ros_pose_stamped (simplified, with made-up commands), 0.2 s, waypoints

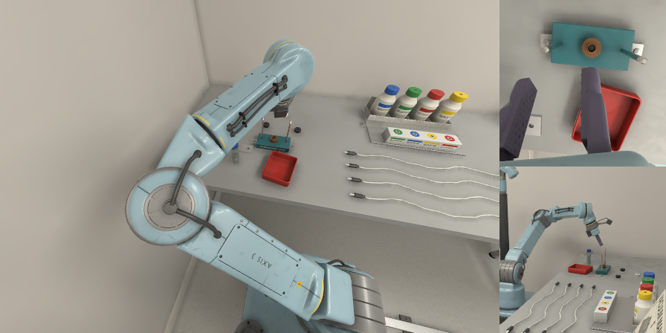R 482 218 153, 45 8 -89, 29 -96 6, 40. Camera 13 200 489, 60 12 -79, 20 -98 0
pose: {position: {x: 0.4816, y: 0.2182, z: 0.1525}, orientation: {x: -0.961, y: -0.148, z: -0.235, w: 0.004}}
gripper: {position: 0.0401}

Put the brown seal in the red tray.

pose: {position: {x: 0.4977, y: 0.1920, z: 0.1199}, orientation: {x: -0.961, y: -0.027, z: -0.275, w: 0.000}}
